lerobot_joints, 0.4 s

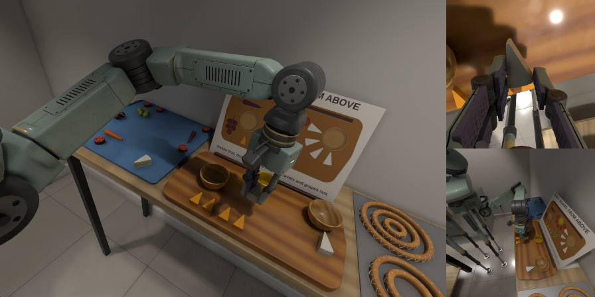R joints 13 112 77 100 65 99 101, 406 -435 105, -1 1 -100, -62 -78 -1, 27. Torso joints 583. Base. Camera 83 -346 435, 81 1 -58, 13 -98 16
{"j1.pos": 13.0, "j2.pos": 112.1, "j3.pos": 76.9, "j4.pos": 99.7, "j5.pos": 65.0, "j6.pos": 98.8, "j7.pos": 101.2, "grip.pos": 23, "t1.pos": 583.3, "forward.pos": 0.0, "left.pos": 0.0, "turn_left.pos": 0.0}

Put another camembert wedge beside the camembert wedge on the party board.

{"j1.pos": 29.2, "j2.pos": 109.4, "j3.pos": 82.1, "j4.pos": 83.9, "j5.pos": 71.3, "j6.pos": 99.4, "j7.pos": 119.1, "grip.pos": 18, "t1.pos": 583.2, "forward.pos": 0.0, "left.pos": 0.0, "turn_left.pos": 0.0}
